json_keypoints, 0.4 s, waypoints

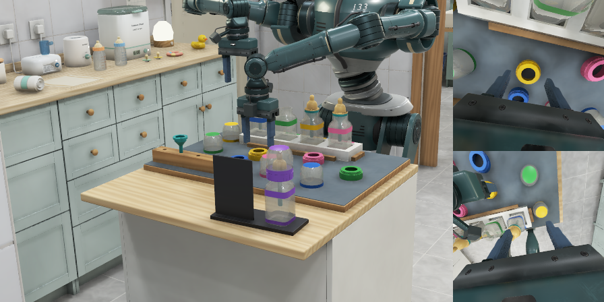R 405 -191 1014, 0 0 -100, -1 -100 0, 70. L 504 -63 871, -1 -1 -100, 4 100 -1, 70. Base. Camera 2009 924 1401, -77 -56 -30, -58 81 -4
{"right": {"points": [405.0, -190.9, 1133.8, 405.3, -145.5, 1013.9, 404.5, -235.6, 1013.7]}, "left": {"points": [505.3, -61.9, 990.6, 506.1, -17.5, 870.4, 502.5, -107.6, 870.8]}, "base": [0.0, 0.0, 0.000]}

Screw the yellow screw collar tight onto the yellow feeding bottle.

{"right": {"points": [404.7, -190.1, 1133.8, 405.2, -145.0, 1013.8, 404.3, -235.1, 1013.8]}, "left": {"points": [503.4, -62.1, 951.5, 503.7, -18.2, 831.1, 503.2, -108.3, 831.9]}, "base": [0.1, 0.1, 0.000]}
